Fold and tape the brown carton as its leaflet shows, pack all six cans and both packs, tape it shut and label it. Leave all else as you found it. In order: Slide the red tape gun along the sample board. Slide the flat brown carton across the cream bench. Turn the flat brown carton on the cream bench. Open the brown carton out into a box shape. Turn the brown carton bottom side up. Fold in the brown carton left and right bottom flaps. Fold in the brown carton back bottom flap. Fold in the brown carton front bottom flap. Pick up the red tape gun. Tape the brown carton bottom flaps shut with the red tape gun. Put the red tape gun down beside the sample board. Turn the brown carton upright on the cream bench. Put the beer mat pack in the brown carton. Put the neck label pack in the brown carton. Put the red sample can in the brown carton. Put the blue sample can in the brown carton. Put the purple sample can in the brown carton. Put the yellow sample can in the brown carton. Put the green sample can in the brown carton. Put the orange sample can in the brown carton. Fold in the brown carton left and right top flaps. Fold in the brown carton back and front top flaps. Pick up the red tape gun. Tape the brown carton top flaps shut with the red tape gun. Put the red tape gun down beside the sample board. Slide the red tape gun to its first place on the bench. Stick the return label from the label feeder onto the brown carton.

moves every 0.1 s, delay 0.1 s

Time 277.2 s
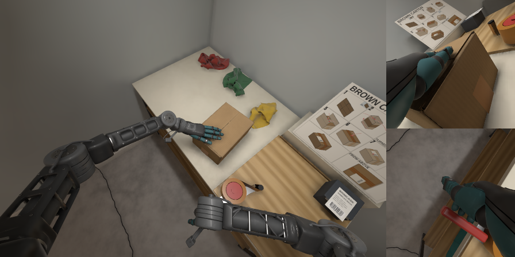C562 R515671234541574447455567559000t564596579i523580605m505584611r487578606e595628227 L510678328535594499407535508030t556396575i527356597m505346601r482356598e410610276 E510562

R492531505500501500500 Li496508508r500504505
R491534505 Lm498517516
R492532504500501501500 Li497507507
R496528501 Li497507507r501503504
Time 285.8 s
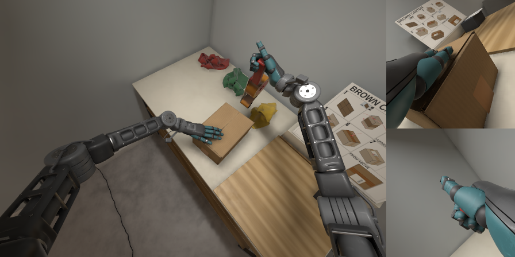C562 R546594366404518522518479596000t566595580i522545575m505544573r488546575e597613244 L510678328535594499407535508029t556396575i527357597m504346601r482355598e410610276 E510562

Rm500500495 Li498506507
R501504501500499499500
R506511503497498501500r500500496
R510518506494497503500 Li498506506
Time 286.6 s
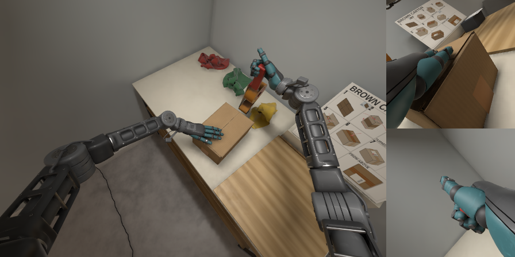C562 R551605369402510516515492599000t566595580i522545575m505543572r489545574e591613248 L510678328535594499407535508030t556396575i526356597m504346601r482355597e410610276 E510562

R498515498492500506500 Lm499523519
R496508495491500507500i500499496 Li499506506
R494503494491500507500
R491498492493500506500 Li499506506r500502503
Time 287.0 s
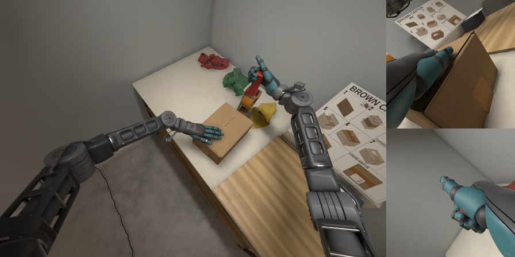C562 R551610368401503515515503599000t567594580i521544575m505543572r488546574e591615247 L510678328535594499407535508029t556396575i527357597m505347602r483356597e410610276 E510562

R487494489497500502500i501500495 Lm498523519
R483491485500500499500m501501495e511505488
R479489481502500497500i501501494e513505485 Li498506506r500504505
R477490478503500496500e513506484 Lr500504504
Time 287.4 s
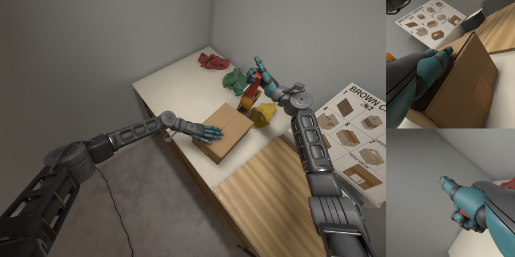C562 R546606363401506515515499599000t567594580i522542575m505542572r488546574e594617242 L510678328535594499407535508029t556396575i527357597m505347602r483355597e410610276 E510562

R475494476505500496500i500501494m500501495e511507483
R474498476505500495500e510507484
R474501475506500494500e509507484 Lr500503504
R474503476506500493500i501501494e507507485 Li498506507m498522519
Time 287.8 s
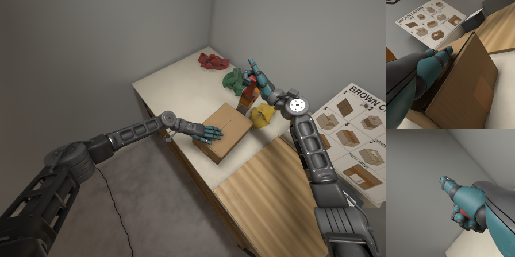C562 R539605356402515516514487598000t567594580i521541574m505542571r488546574e598620236 L510678328535594499407535508029t556396575i527357597m505347602r483356598e410610276 E510562

R475505476507500493500e507506485
R475507476507499493500e506506486 Li498506506r500503503
R475509476507499493500e506506486 Li498506506
R475510476507500493500e505505486 Lm497523519
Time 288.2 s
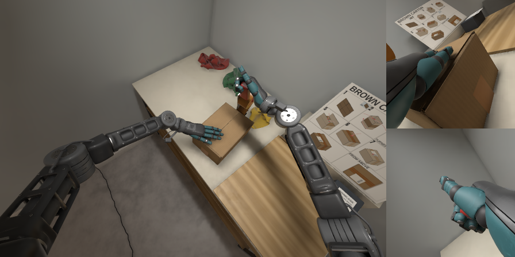C562 R531607347405525518511471595000t567594580i522541574m505542571r488546574e600622231 L510678328535594499407535508029t556396575i527357597m505347602r483356598e410610276 E510562

R475511476506500493500e505504486
R476511476506500493500e505504487 Li498505506r499503503
R476514476507500492500e504504488
R476515476507500492500e504504489
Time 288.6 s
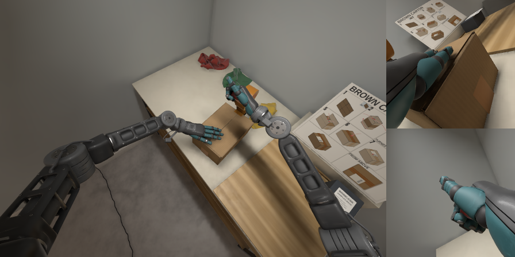C562 R521612338410536523506456590000t567594580i522541574m505542571r488546574e602624226 L510678328535594499407535508029t556396575i527357597m504347602r482356598e410610276 E510562

R477515477506500493500e503504489 Li498505505r500502503
R478512478505500495500e501505490 Li498506506
R478510477503500496500 Li498505505
R478509477502500498500
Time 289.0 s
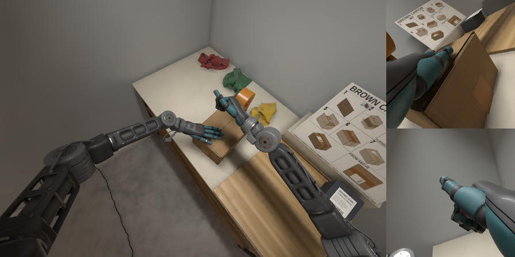C562 R513617329414543527501447585000t567594580i522541573m505542571r488545574e602626221 L510678328535594499407535508029t556396575i526357597m504347602r482355598e410610276 E510562

R478507478501500499500 Li499505505r500503503
R479507480501500500500 Lm498523519
R482506483
R488505488500500501500 Lr500502502
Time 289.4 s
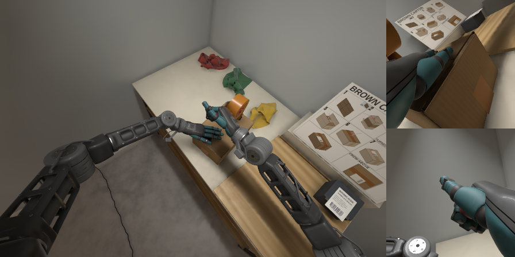C562 R506619322415544529500444583000t567594580i522541573m505542571r488545573e596633215 L510678328535594499407535508029t556396575i526357597m504347602r482355598e410610276 E510562

R494503493
hold
Lr501502502
hold
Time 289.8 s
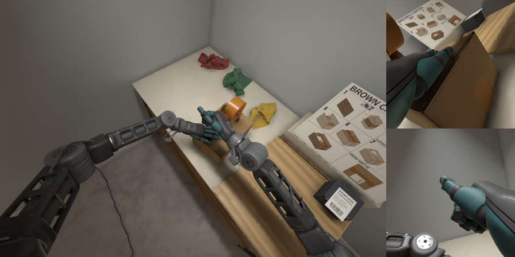C562 R504620320415544529499443582000t567594580i522541573m505542571r488545573e595634214 L510678328535594499407535508029t556396575i526357597m504346602r482355598e410610276 E510562

Lm499523519
L494514498
L494506499
L493496501
R498501499 L490487508499498508500e496480511
R497501499 L486483517499496506500m499519515r500499499e495479511
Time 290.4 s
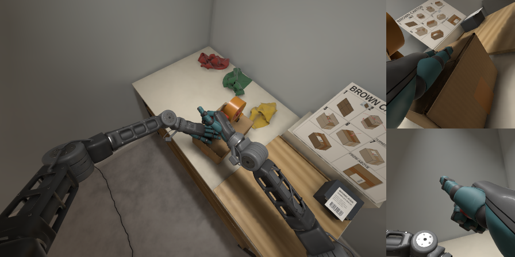C562 R504620320415544529499443582000t567594580i522541573m505542571r488545574e595634214 L509674329531595499405532507023t556396575i525361601m505354610r483357599e408607278 E510562

R497502498498500501500 L483488528499493504500i501497497m498519513
R497503497499500501500 L481497535500491503500i501495495m498511507r499498498
R497503497499500501500 L484510531500491503500m498505503
R497503497499500501500 L488521523500493502500m498501501
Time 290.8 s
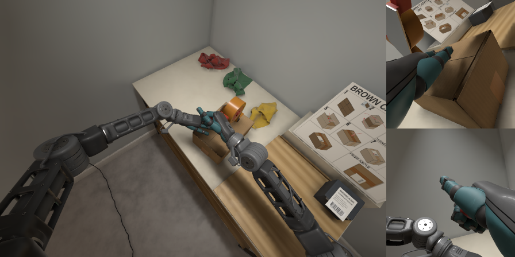C562 R503620319415544529499443582000t567594580i522541573m505542571r488545573e595634214 L503671339530596501404530499020t556396575i526358598m505365618r482355598e409604280 E510562

R495503494499500501500 L492528512m497501501
R492504491499500501500 L495529505499497503500m494505504
R486506486500500500500 L498525501m493507506
R481508481501500499500 L500519501m490508509
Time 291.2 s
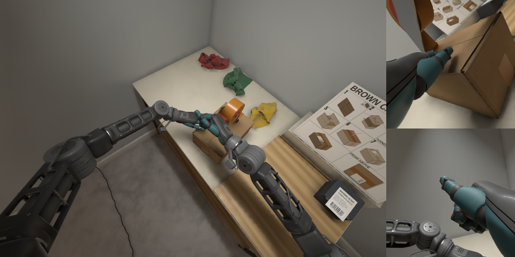C562 R500622317416545530498442581000t567594580i522541574m505542571r488545573e592637211 L501677344533594503406533496030t556396575i527356596m513346601r482354597e413609278 E510562

R477509475501500499500 L500516500m489510511
R475510473501500498500 Lm488511512
R474511473502500498500 Lm488513514r500504504
R474512473502500498500 Li500504505m488514515r500504505
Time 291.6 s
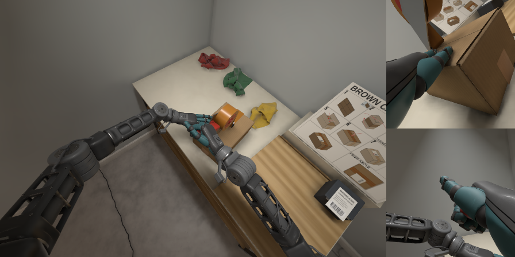C562 R490626306418548532495438578000t567594580i522541573m505542571r488545573e583642202 L501679344534594503406535496033t556396575i527353593m511343597r482352594e413610278 E510562

R475512473502500498500 Li500505506m487515515r500505506
R475512473502500498500 Lm486515515r500504505
R475513474502500498500 Li500506507m486516516r500506507
R474513474502499498500 Li499506507m485516516
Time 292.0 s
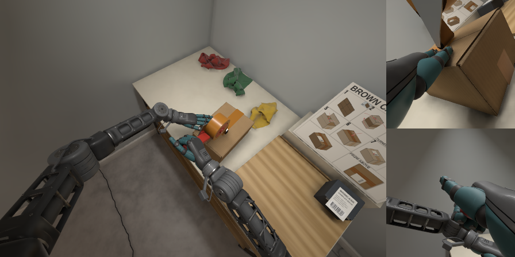C562 R479631295421550535491434575000t567594580i522541574m505542571r488545573e574646191 L501679344535594503406535496032t556396575i527354594m506344598r482353595e413610277 E510562

R474513474502499498500 Li499507508m487517516r500506507
R475513474502500499500 Lm488518517r500506507
R477512475501500499500 Li499507508r500506507
R479511477501500499500 Li499507508m490519516r500506507
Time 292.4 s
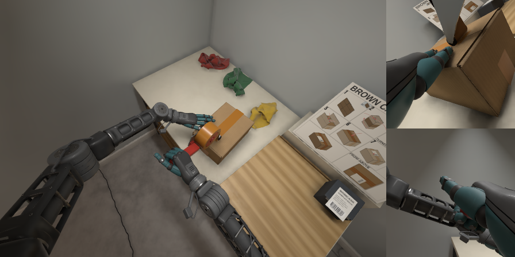C562 R470636286423552538488431571000t567594580i522541574m505542571r488545573e566646182 L501678344535594504406535496031t556396575i527355595m503345600r482354596e413610277 E510562

R481510480501500499500 Lm491518516r500506507
R482510481501500499500 Li500507508m491519516
R483509483502500498500 Lm492518516r500505505
R484509484503500497500
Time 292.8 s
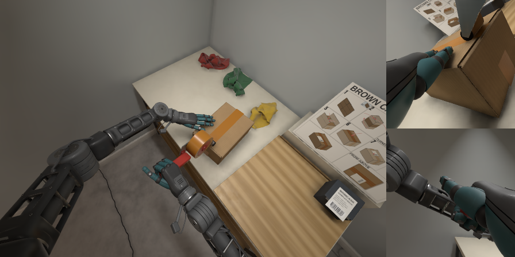C562 R463640278426553540485428568000t567594580i522541574m505542571r488545573e560646175 L502678344535593504407535496030t556396575i527356596m502346601r482355598e413610277 E510562

R484510486504500496500 Li499506506m492518516
R485511488504500495500 Lm493519516r500505505
R486511491505500495500i500500495m500501495
R488511494505500495500r499501495 Li499507507
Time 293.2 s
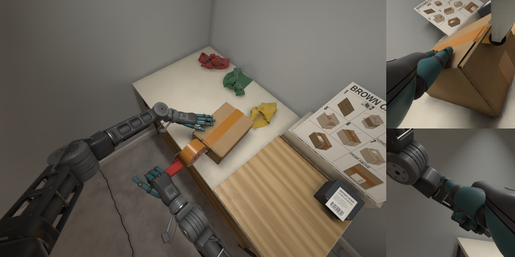C562 R456644273429555543481426564000t566595579i522542573m505541571r489543574e556645171 L502678344535593504407536496030t556396575i527356596m503346601r482355598e413610277 E510562

R491512496504500495500 Lm494519516
R495511497m500501495
R499505498502499497500r500501495
R500501499502499497500m500501495 Lm495518516
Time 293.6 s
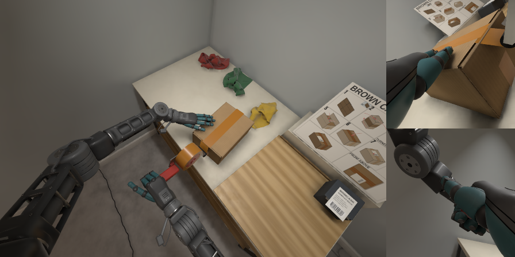C562 R453649271430556545478424561000t566595579i522542572m505540571r488542573e555645171 L502678344535593504407536496029t556396575i527357597m503347602r482356598e413610277 E510562

R501498500502500496500r500501495
Rm500501494r500501495 Li499506506r500504504
R501499499502500497500
R501500500 Lm495519517
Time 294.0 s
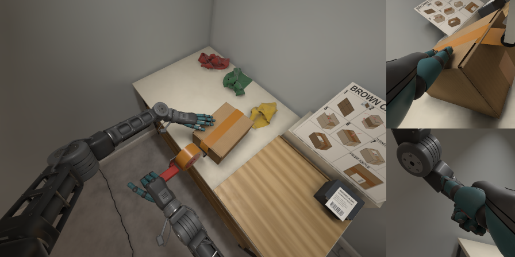C562 R453649271431557545477424561000t566595579i522542572m505540570r489541572e555645171 L502678344535593504407535496029t556396575i527357597m503346601r483356598e413610278 E510562

Rr500501495 Li499507507
Lm495519517r500505505
R503499500502499498500
R505499502503497497500 Li498507508m496519517r499505505
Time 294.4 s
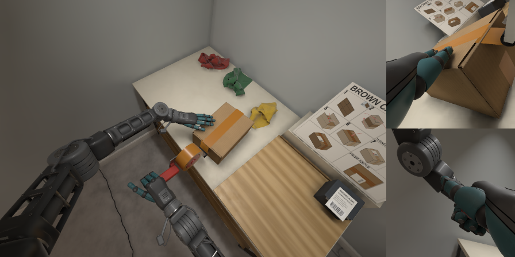C562 R453649271431556545477423560000t566595579i522542572m505540570r489541572e556645172 L502678344535593504407536496029t556396575i527357597m503346602r483356598e413610278 E510562

R508500504504497496500 Li498506507r499504505
R508500506504498496500 Li498507508
R506501505504499496500 Li498506507
R504501504
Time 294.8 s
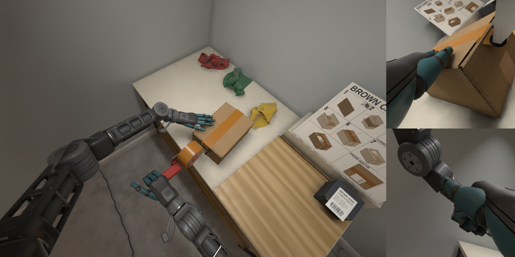C562 R456649273431556545474422557000t566595579i522542572m505540570r489541572e561646177 L502678344535593504407536496030t556396575i527357597m504346602r483355598e413610277 E510562

R502506502503500497500 Li498506506
R501511501502500497500 Li498505506r499504504
R501515500 Lm496520517
R501515500502500497500
